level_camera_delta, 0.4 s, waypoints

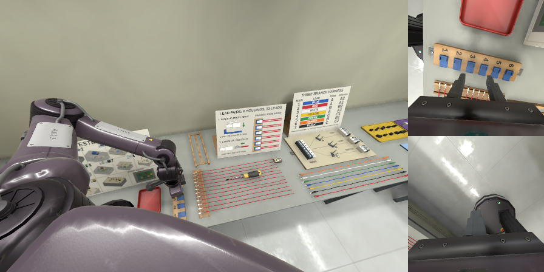R 445 601 -161, 0 100 1, -46 1 -89, 0. L -126 660 213, 0 100 0, -33 0 94, 44. Base. Head 20 50. Camera 756, 0 77 64, 100 0 0

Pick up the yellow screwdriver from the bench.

R499500499500500500500 L499500498500500500500 B537473464
